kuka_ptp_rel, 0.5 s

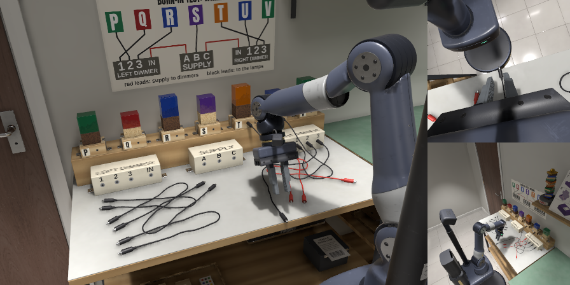R joints -18 24 90 8 90 -163, 364 131 90, -42 1 -91, 2 100 0, 24. Torso joints 377. Base. Camera -345 546 621, 86 -28 -43, -33 -94 -5

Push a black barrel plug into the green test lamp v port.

PTP_REL {A1 0.01, A2 3.68, A3 6.64, A4 1.48, A5 -10.34, A6 0.21}
